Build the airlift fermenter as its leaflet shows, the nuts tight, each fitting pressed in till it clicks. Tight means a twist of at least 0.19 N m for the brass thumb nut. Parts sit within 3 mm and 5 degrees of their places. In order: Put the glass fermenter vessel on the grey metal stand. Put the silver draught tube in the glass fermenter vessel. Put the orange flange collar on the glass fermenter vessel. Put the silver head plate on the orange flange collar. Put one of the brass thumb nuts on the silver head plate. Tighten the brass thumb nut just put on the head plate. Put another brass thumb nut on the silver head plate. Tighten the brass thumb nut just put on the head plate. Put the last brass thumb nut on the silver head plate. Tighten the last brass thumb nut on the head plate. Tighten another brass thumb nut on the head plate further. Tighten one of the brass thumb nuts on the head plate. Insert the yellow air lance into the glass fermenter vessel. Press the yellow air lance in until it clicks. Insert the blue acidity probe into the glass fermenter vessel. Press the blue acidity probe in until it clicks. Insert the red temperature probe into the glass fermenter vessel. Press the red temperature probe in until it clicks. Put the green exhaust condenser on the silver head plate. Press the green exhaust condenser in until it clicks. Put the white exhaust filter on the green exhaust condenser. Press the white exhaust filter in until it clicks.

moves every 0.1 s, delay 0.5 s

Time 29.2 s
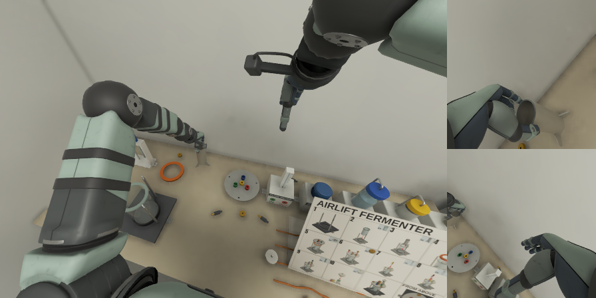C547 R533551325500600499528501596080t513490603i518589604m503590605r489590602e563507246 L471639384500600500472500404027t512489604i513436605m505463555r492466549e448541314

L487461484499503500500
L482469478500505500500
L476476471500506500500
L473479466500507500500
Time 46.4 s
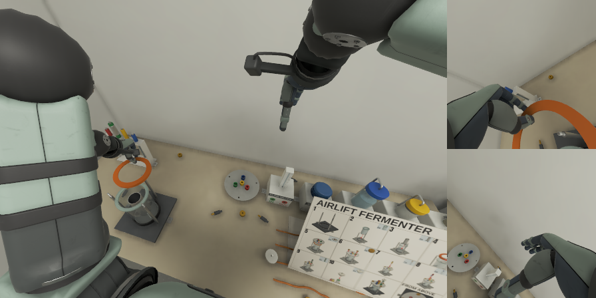C547 R533551325500600499528501596080t513490603i518589604m503590605r489590602e563507247 L415617341502600500521499402003t513473605i513451605m505462553r492464547e449514291

hold
hold
L501499498
hold
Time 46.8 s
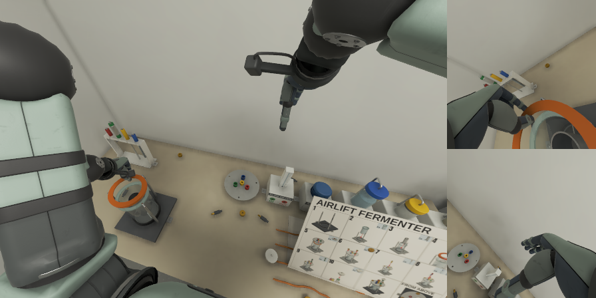C547 R533552325500600499528501596080t513490603i518589604m503590605r489590602e563508247 L412628333502600499523498403003t513473605i513451605m505462553r492464547e442519297

hold
hold
hold
hold
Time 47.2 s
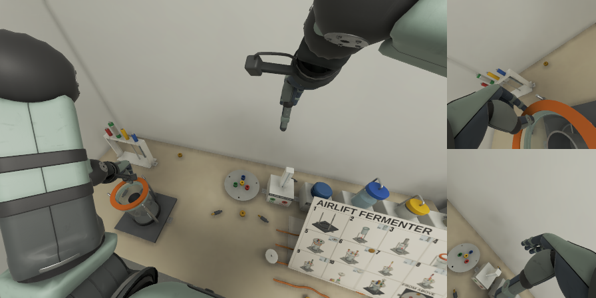C547 R533551325500600499528501596080t513490603i518589604m503590605r489590602e563507247 L412630333502600499523499403003t513473605i513451605m505462553r492464547e441520298

L501500498
L500503499
L500505499
L500505499
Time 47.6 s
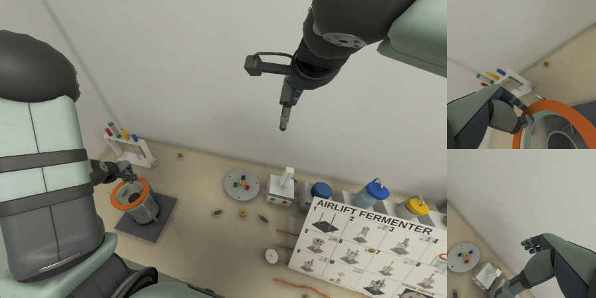C547 R533551325500600499528501596080t513490603i518589604m503590605r489590602e563508247 L412630333502600499523498403003t513473605i513451605m505462553r492464547e441520298

L501504498
L501504498
L501504498
L501504499
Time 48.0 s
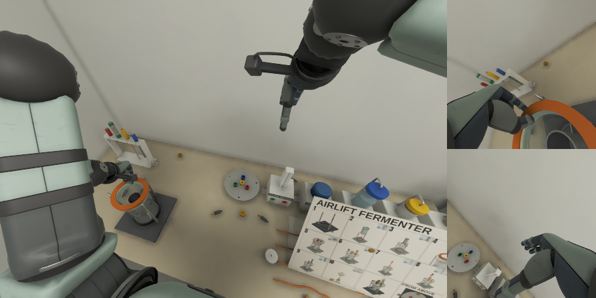C547 R533551325500600499528501596080t513490603i518589604m503590605r489590602e563508247 L412631333502600499523499403003t513473605i513451605m505462553r492464547e440521299

L501504499
L500504499
hold
L501498499
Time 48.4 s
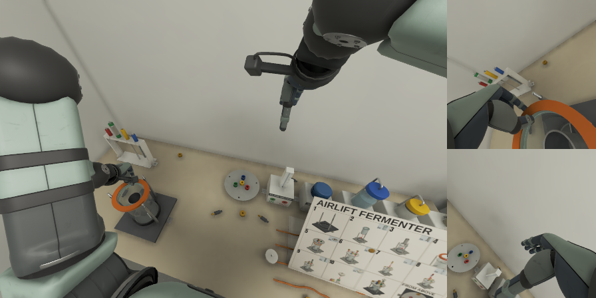C547 R533551325500600499528501596080t513490603i518589604m503590605r489590602e563507247 L412633333502600499523499403003t513473605i513451605m505462553r492464547e439522300

hold
hold
hold
hold
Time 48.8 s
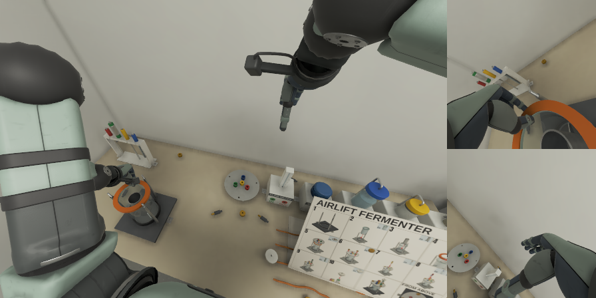C547 R533551325500600499528501596080t513490603i518589604m503590605r489590602e563508247 L412635333502600499523498403003t513473605i513451605m505462553r492464547e438524301

L500499499
Lt503481493i503518492
Lt501495499i501504499
Lt499500500i498500500
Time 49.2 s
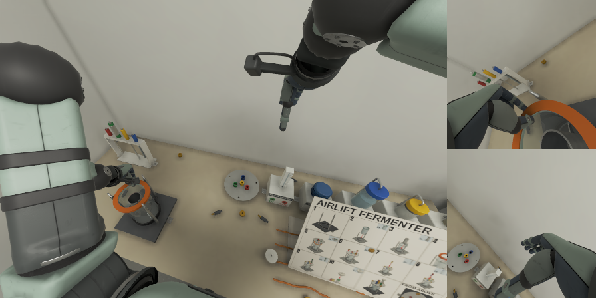C547 R533551325500600499528501596080t513490603i518589604m503590605r489590602e563508247 L412635333502600499523498403003t513473605i513451605m505462553r492464547e439524301

Lt499500500i495499500
Lt499500499
Lt500500499i499499499
Lt500503499i499497499
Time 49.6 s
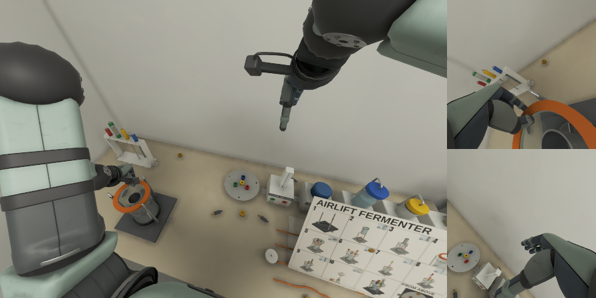C547 R533551325500600499528501596080t513490603i518589604m503590605r489590602e563508247 L412635333502600499523499403004t514473605i518451606m505462553r492464547e438524301

Lt500506500i499492499m500501503r500501503
Lt500507500i500491500m500502504r500501504
Lt500504500i500494500m500501506r500500505
Lt500501500m500500505r500501505
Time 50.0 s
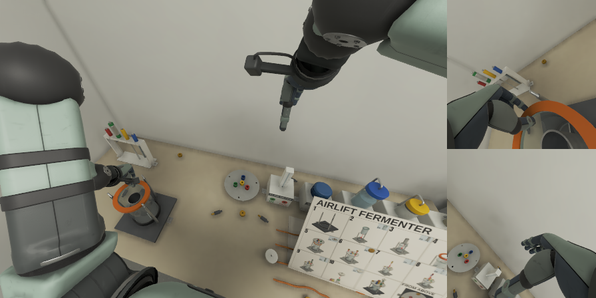C547 R533551325500600499528501596080t513490603i518589604m503590605r489590602e563508247 L412635333502600499523498403007t513476605i513449606m505462553r492464547e438524301

Lt500499500m500499505r500501504
Lr500501503
hold
hold
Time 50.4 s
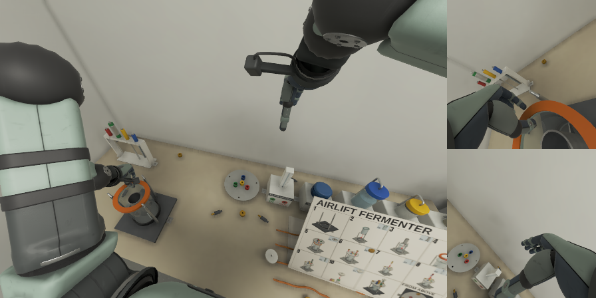C547 R533551325500600499528501596080t513490603i518589604m503590605r489590602e563507247 L412635333502600499523498403016t512482604i513441605m505464556r492465550e439523301

L500484498
L501468499
L508457499500502500500
L516457499500506500500
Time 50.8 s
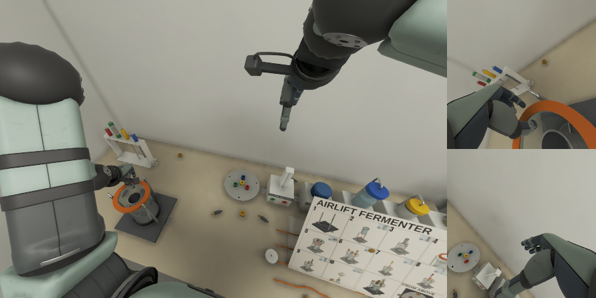C547 R533551325500600499528501596080t513490603i518589604m503590605r489590602e563507247 L412635333502600499523498403017t513481604i513440605m506463562r492466555e438523301

L530474501499517500500
L542495504499529500500
L551510505498534500500
L554515506498535500500
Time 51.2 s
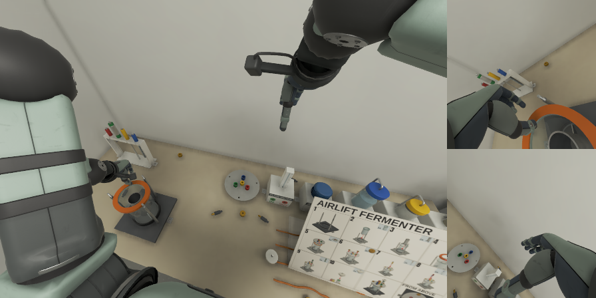C547 R533551325500600499528501596080t513490603i518589604m503590605r489590602e563507247 L413627333502600499523498403017t513481604i513440605m506463562r492466555e442519296

L556516505499535501500
L557515504499535501500
L557515503499535501500e517515519
L556515503499535501500e521517519
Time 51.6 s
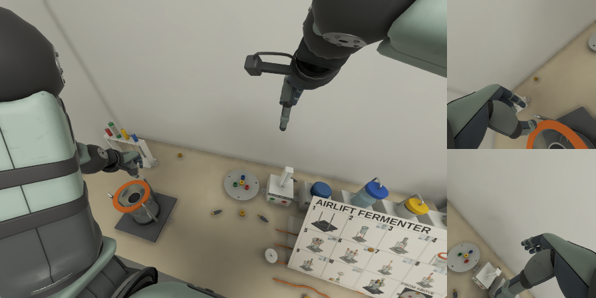C547 R533551325500600499528501596080t513490603i518589604m503590605r489590602e562508248 L426619335501600497494497400017t513481604i513440605m506463562r492466555e447512289

L555516504499534501500e523519518
L555516504499534501500
L556515504499534501500
L556515504500535501500
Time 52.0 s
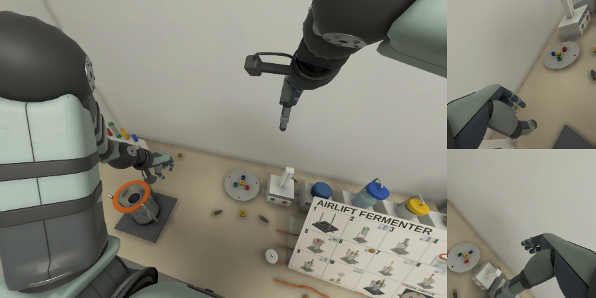C547 R533551325500600499528501596080t513490603i518589604m503590605r489590602e563508247 L449626336498600495446495416017t513481604i513440605m506463562r492466555e451516293

L556515504500535501500
L556515503500535502500
L556515503500534502500
L556515503501534501500
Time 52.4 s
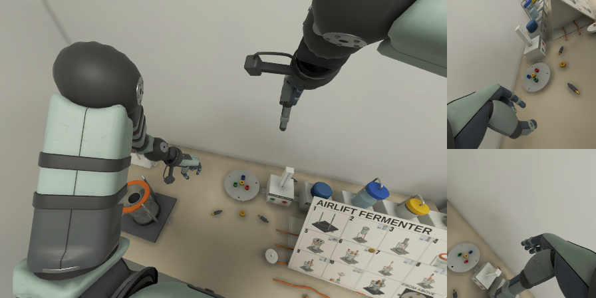C547 R533551325500600499528501596080t513490603i518589604m503590605r489590602e563507247 L472633338493600495413492452017t513481604i513440605m506463562r492466555e460523300

L555516504501534501500
L554516504501535501500
L551518503501535501500
L546522503502533501500
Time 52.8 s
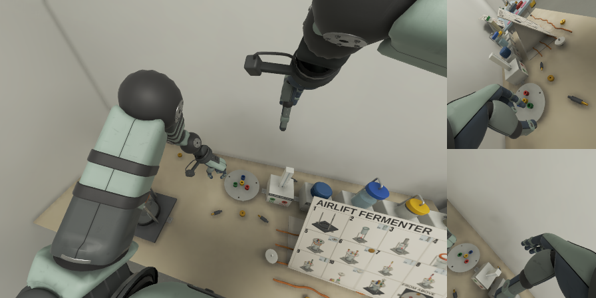C547 R533551325500600499528501596080t513490603i518589604m503590605r489590602e562507247 L498640340489599500401489507017t513481604i513440605m506463562r492466555e474536306

L535530502502523500500
L523535502501512500500
L511531501
L503522500
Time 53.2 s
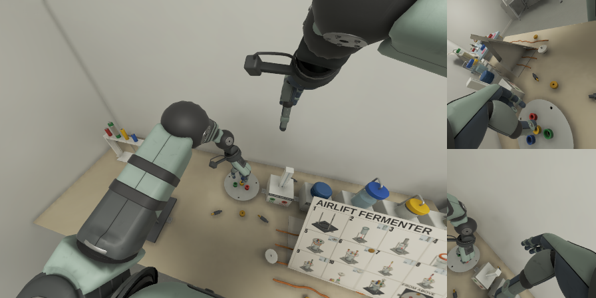C547 R533551325500600499528501596080t513490603i518589604m503590605r489590602e562507247 L518646342489599505414488549017t513481604i513440605m506463562r492466555e481548310

L500510499
hold
L500499499
hold
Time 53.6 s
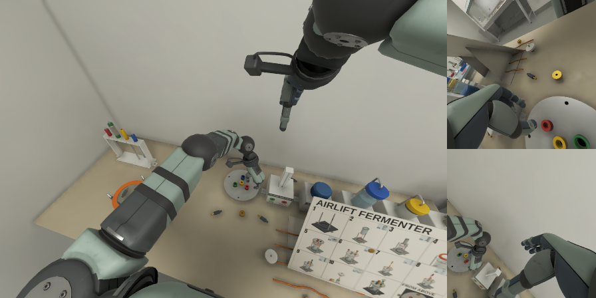C547 R533551325500600499528501596080t513490603i518589604m503590605r489590602e562507246 L531659343490599509431487571017t513481604i513440605m506463562r492466555e484572313

hold
hold
hold
L498498498
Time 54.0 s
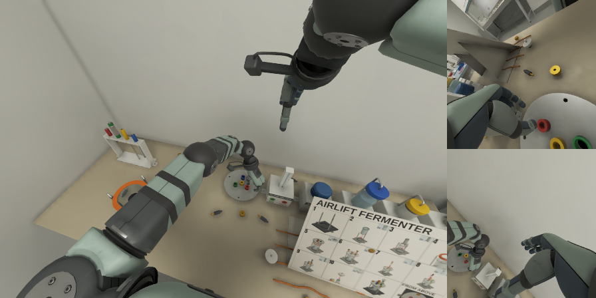C547 R533551325500600499528501596080t513490603i518589604m503590605r489590602e562507247 L531664343490599509431486571017t513481604i513440605m506463562r492466555e484579314

hold
hold
hold
Lt500501500i500499501m500500501
Lt500507501i501491502m499500510
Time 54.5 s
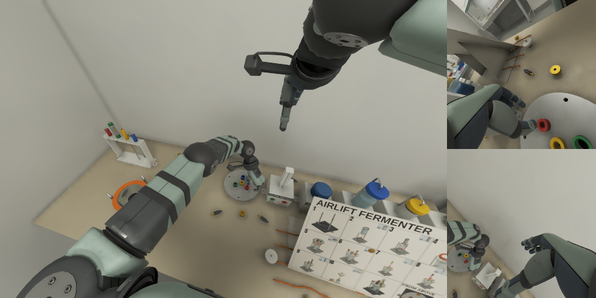C547 R533551325500600499528501596080t513490603i518589604m503590605r489590602e562507247 L531664343490599509431486571017t513481604i513440605m506463562r492466555e484579314

Lt500517501i503482501m498488529
Lt500524499i506479499m499465539
Lt500522498i505480497m500454531
Li504488498m502459513
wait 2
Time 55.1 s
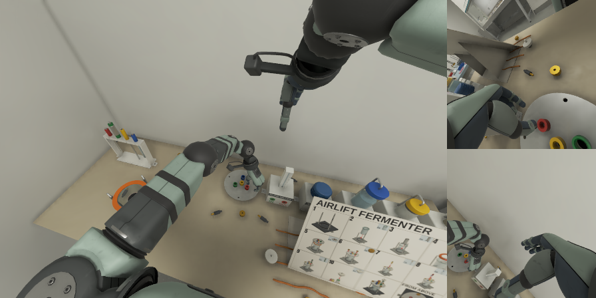C547 R533551325500600499528501596080t513490603i518589604m503590605r489590602e562507247 L531664343490599509431486571023t512485605i513434607m505464569r492466555e484579314

hold
L499502499t500493501i500503501m500504500
L499504499t500491501i500507501
L499503498i500504501m500505500
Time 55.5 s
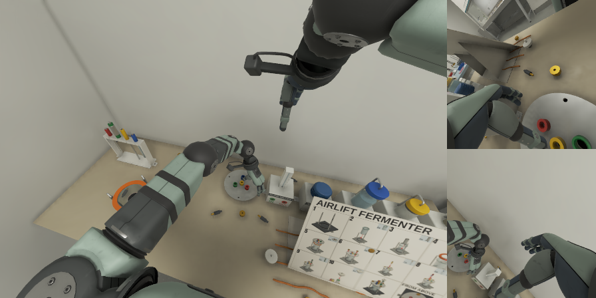C547 R533551325500600499528501596080t513490603i518589604m503590605r489590602e562507247 L531664343490599509431486571080t512509604i519412604m505420606r492466555e484579314

Li500505500m500505500
Lt500499500i500504500m500505500
Lt500492501m500503500
Lt500499500i501500500m500501500
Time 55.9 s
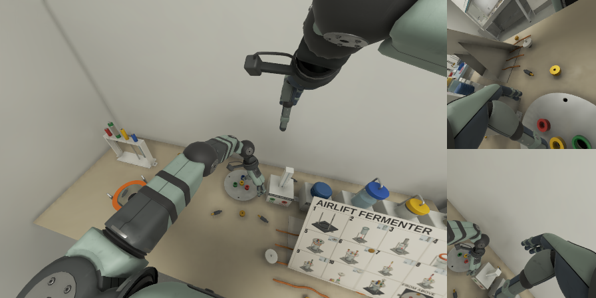C547 R533551325500600499528501596080t513490603i518589604m503590605r489590602e562507247 L531664343490599510431486571080t512509604i520412605m506412605r492466555e483579314

Lt500501500i501500500m500501500
L499500499
L500506498
L500513498
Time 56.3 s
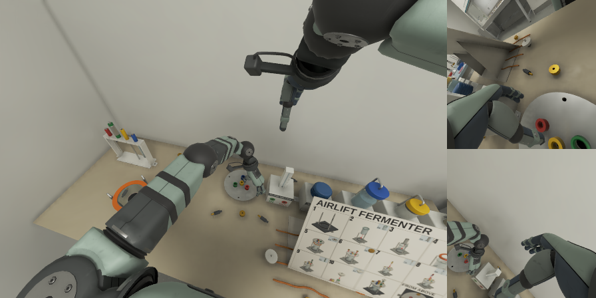C547 R533551325500600499528501596080t513490603i518589604m503590605r489590602e562507247 L531665343490599509431486571069t512501604i519419606m506419605r492466555e483580314

L499515498
L499514499
L499511499
L499508498
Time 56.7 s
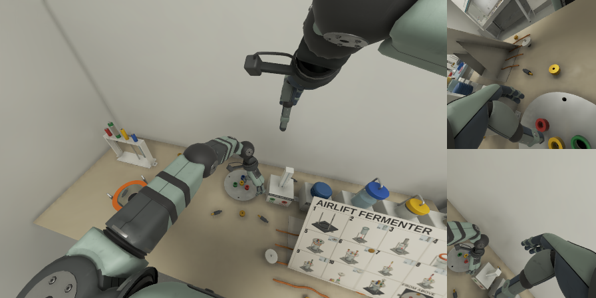C547 R533551325500600499528501596080t513490603i518589604m503590605r489590602e562507247 L531665343490599510431486571067t512500605i520420606m505420605r492466555e483580314

L499504498
hold
Lt500501500
hold
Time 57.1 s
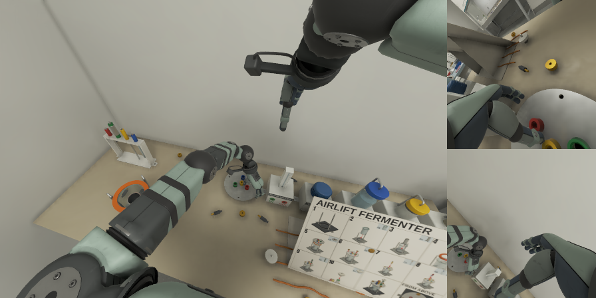C547 R533551325500600499528501596080t513490603i518589604m503590605r489590602e562507247 L531672343490599509431487571067t512500605i520420606m505421605r492466555e482588313

hold
L499501498
L499503498
L499504498
L499504499
L499504499t500501499
L499499498
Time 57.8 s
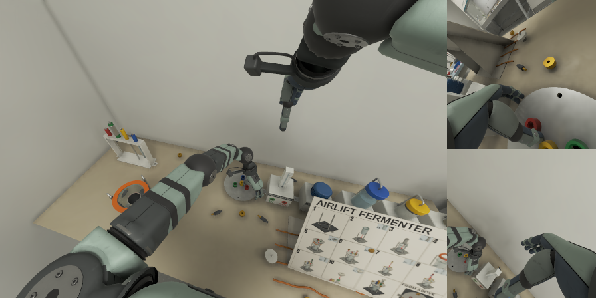C547 R533551325500600499528501596080t513490603i518589604m503590605r489590602e562507247 L531673343490599509431486571067t512500605i520420606m505421605r492466555e482589313

hold
hold
hold
Lt499501500
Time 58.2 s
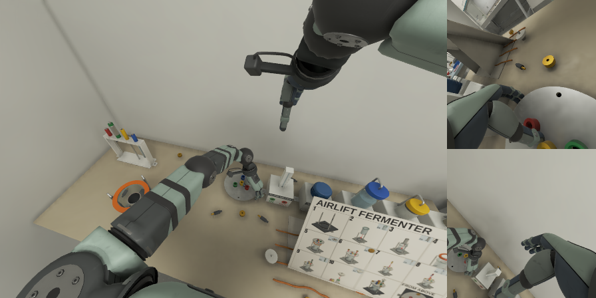C547 R533551325500600499528501596080t513490603i518589604m503590605r489590602e562507247 L531675343490599510431486571068t513501605i520420606m505421605r492466555e482591313

hold
hold
L499498499
Lt500496501i500501500m500502500
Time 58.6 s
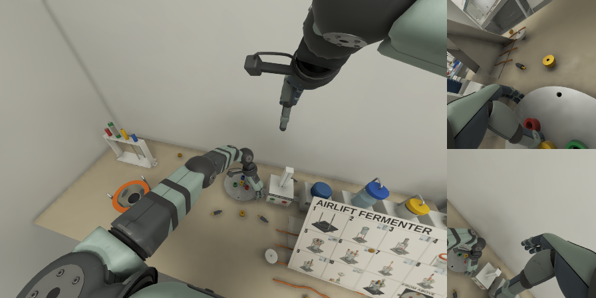C547 R533551325500600499528501596080t513490603i518589604m503590605r489590602e562507247 L531675343490599510431486571068t513501604i520420606m505421605r492466555e482591313

Lt500493501i500504500m500505500
Lt500499500m500505500
Li500504500m500505500
Li500504500m500501500
Lm500499500
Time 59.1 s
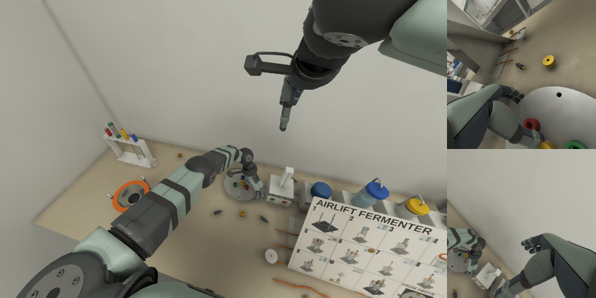C547 R533551325500600499528501596080t513490603i518589604m503590605r489590602e562507247 L531675343490599509431486571067t513501604i520421606m505421605r492466555e482591313

Lt500495501i499500500m500502500
Lt501472498i499511500m500513498r500500499
Lt503451488i498522497m499523494r500500497
Lt505443479i498529495m499528491
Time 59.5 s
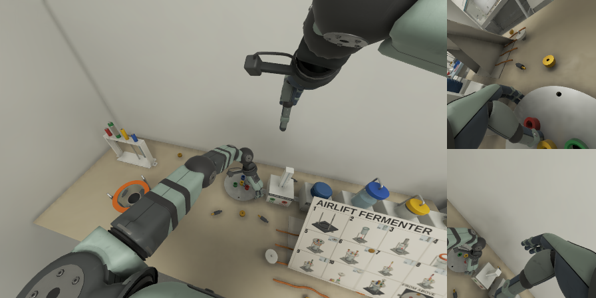C547 R533551325500600499528501596080t513490603i518589604m503590605r489590602e562507247 L531674343490599509431486571062t513500604i520426606m505425605r492466555e482591313

L499498497m499528491
L499494497t505444478i498531494m500530491r500500498
L500490498r500500498
L500487499m500531490r500500498
L500485499
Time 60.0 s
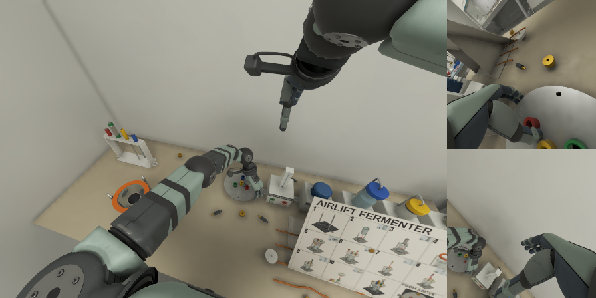C547 R533551325500600499528501596080t513490603i518589604m503590605r489590602e562507247 L531674344490599509431486571057t513496605i520427606m505427605r492466553e482591313

L500486499t505446478i496532493r500500498
L501485498
L500489499503500502500
Lr500499499
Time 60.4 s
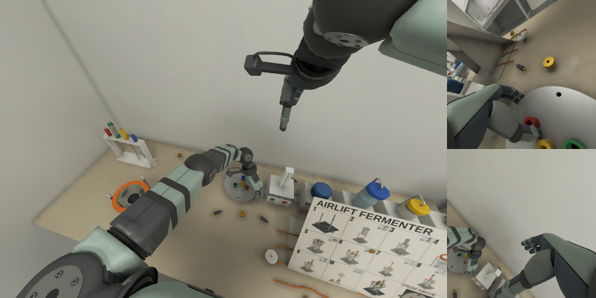C547 R533551325500600499528501596080t513490603i518589604m503590605r489590602e562507246 L531673342491599508431488571056t513494605i522426606m506426605r492466551e482589312

hold
L500495498
hold
L500495498502500502500r500499499
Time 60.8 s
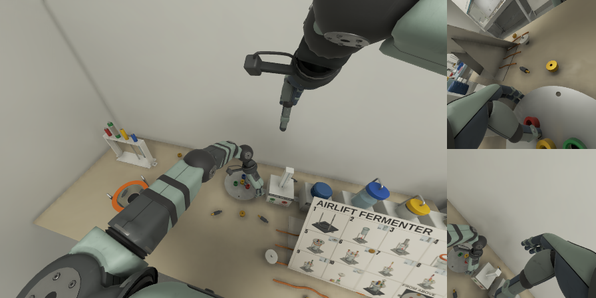C547 R533551324500600499528501596080t513490603i518589604m503590605r489590602e562507246 L531669343492599508431488571056t513494605i521426606m505425605r492466549e482586313

hold
hold
L500487499
L500477499
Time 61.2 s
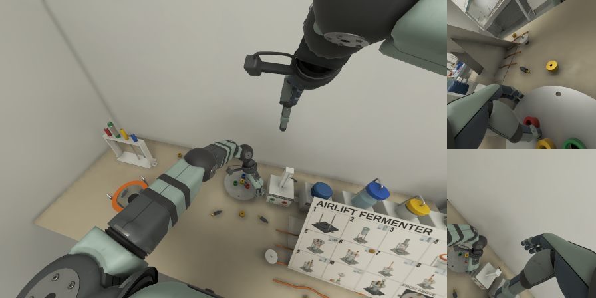C547 R533551324500600499528501596080t513490603i518589604m503590605r489590602e562507246 L531669343491599509431487571056t513494605i521426606m505425605r492465548e483584313

L500467499
L499463498
L499459498
L499458498
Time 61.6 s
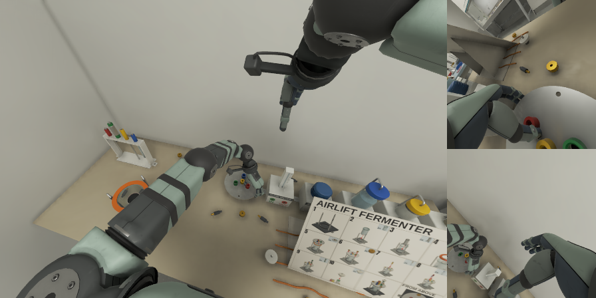C547 R533551324500600499528501596080t513490603i518589604m503590605r489590602e562507246 L531668342491599509431487571056t513494605i521426606m505425605r492464547e483583313

L499457498
L496457498502500502500
L491458498
L487462497502499502500
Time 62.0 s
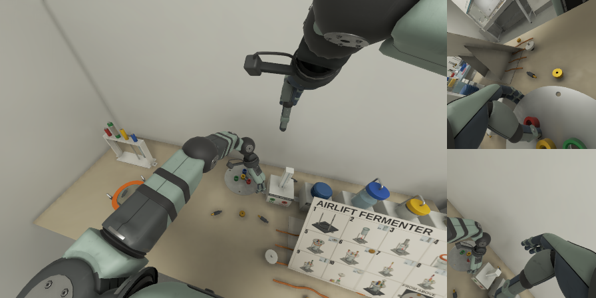C547 R533551324500600499528501596080t513490603i518589604m503590605r489590602e562507246 L531658343491599509431487571056t513494605i521426606m505425605r492464547e484574313

L487471496502496502500
L489480497502492501500
L490486497502490501500
L490488498502490502500
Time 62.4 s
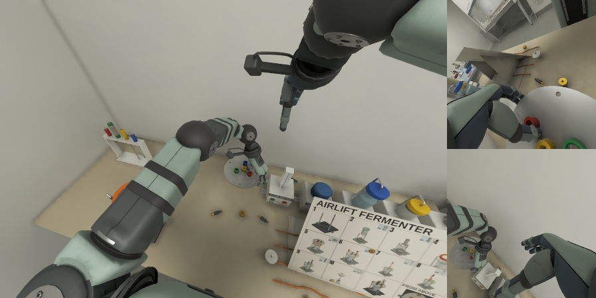C547 R533551324500600499528501596080t513490603i518589604m503590605r489590602e562507246 L529640343491599509431487571056t513494605i521426606m505425605r492464547e483558311

L490488498502490502500
L490489497502489502500
L489490497502489502500
L488490497502489502500
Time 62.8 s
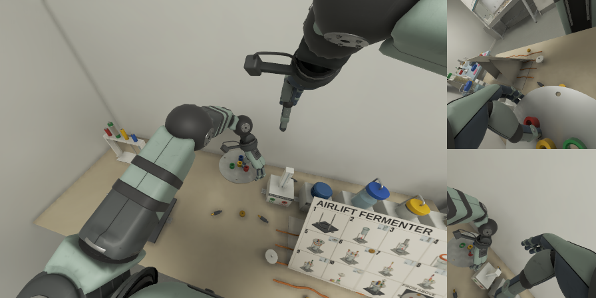C547 R533551324500600499528501596080t513490603i518589604m503590605r489590602e562507246 L525633342490599509426487566056t513494605i521426606m505425605r492464547e482550309

L487491497501490502500
L486491497501490502500
L486492497501489502500
L486492496502489502500
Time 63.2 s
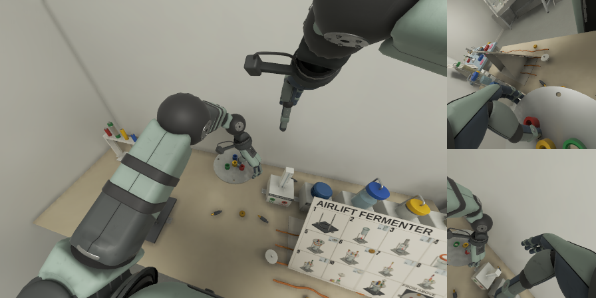C547 R533551324500600499528501596080t513490603i518589604m503590605r489590602e562507246 L521630342488599507417486553056t513494605i521426606m505425605r492464547e481543306

L486493496502490502500
L485493496501490502500
L485493497501489502500
L485493497501489502500
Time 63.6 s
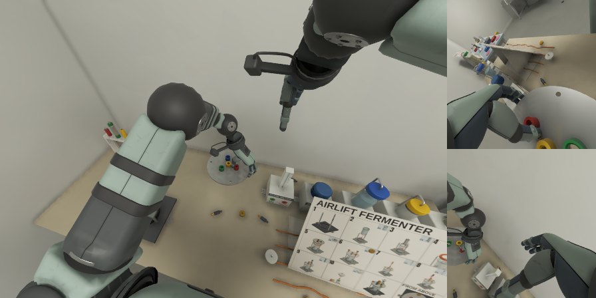C547 R533551324500600499528501596080t513490603i518589604m503590605r489590602e562507246 L516628341487599505409486540056t513494605i521426606m505425605r492464547e480537303

L486493497501490502500
L486493496500490503500
L485492496500489503500
L485492497501489502500
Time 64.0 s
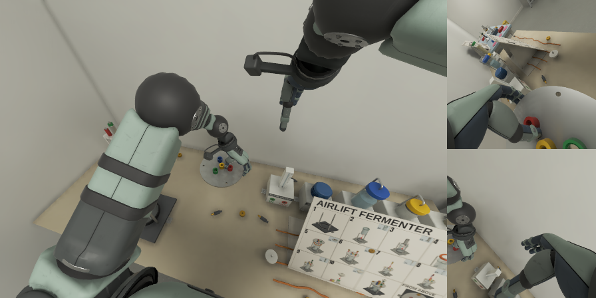C547 R533551325500600499528501596080t513490603i518589604m503590605r489590602e562507246 L510627340487599504404486526056t513494605i521426606m505425605r492464547e479532300

L485493497501490502500
L486493497500490502500
L486493497500489503500
L486493497500489503500
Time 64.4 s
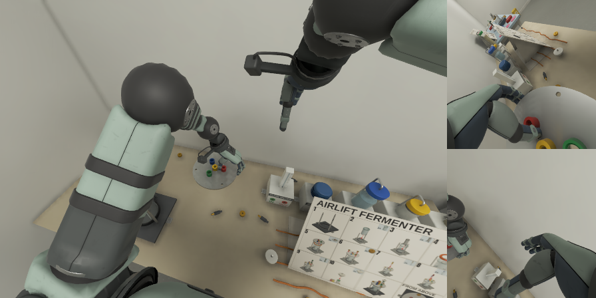C547 R533551325500600499528501596080t513490603i518589604m503590605r489590602e562507246 L504626340486599501402486511056t513494605i521426606m505425605r492464547e477528298

L486493496500490503500
L486492496500490502500
L485493496500489502500
L485493497500489502500
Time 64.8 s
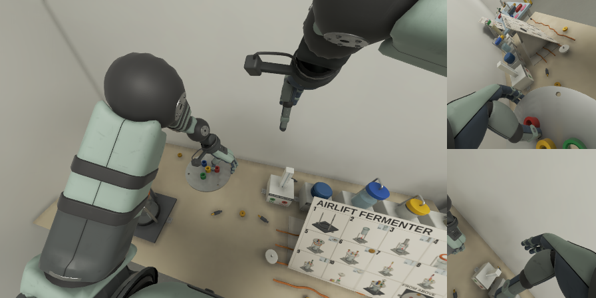C547 R533551325500600499528501596080t513490603i518589604m503590605r489590602e563507246 L497625339486599499401486493056t513494605i521426605m505425605r492464547e474524296

L486493497500490503500
L486493497500490503500
L486493496500489503500
L486493496500489502500
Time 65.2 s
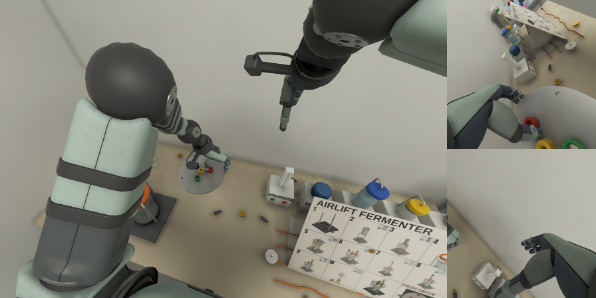C547 R533551325500600499528501596080t513490603i518589604m503590605r489590602e562507246 L491624338487599497403486480056t513494605i521426606m505425605r492464547e473522294

L486493496499490502500
L486492497499490502500
L486493497499489502500
L486493497499489502500
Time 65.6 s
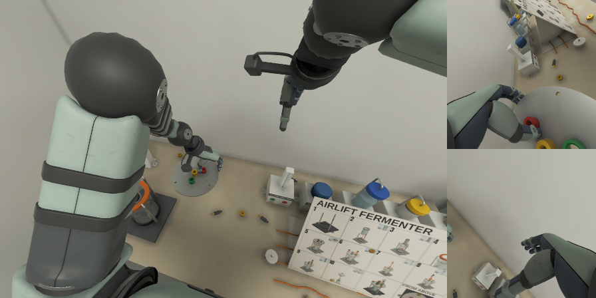C547 R533551325500600499528501596080t513490603i518589604m503590605r489590602e563507246 L485623338487599496407486465056t513494605i521426606m505425605r492464547e471520292

L486493497499490502500
L485493496499490503500
L485493496499489503500
L486493496499489502500i496533493r500499500
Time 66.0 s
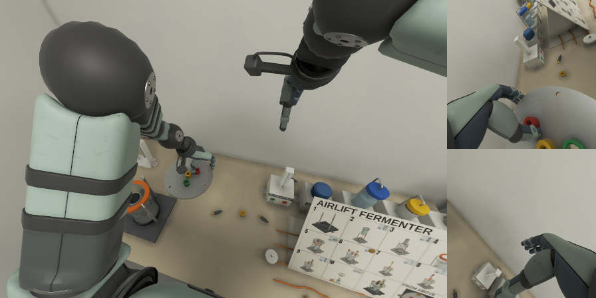C547 R533551325500600499528501596080t513490603i518589604m503590605r489590602e563507246 L479622337488599493414486451056t513494605i521426606m505425605r492464547e469517290

L486493497499490502500
L486493497499490502500
L487492497499490502500
L486493496498489502500
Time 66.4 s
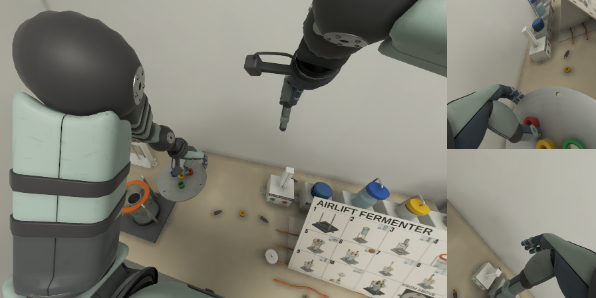C547 R533551325500600499528501596080t513490603i518589604m503590605r489590602e563507246 L473621336488599492422486439056t513494605i521426606m505425605r492464547e467515288

L486493496498489502500e500500498
L486493496498489501500e500501498
L486492497499490502500e500501498
L486493497499490502500e500501497
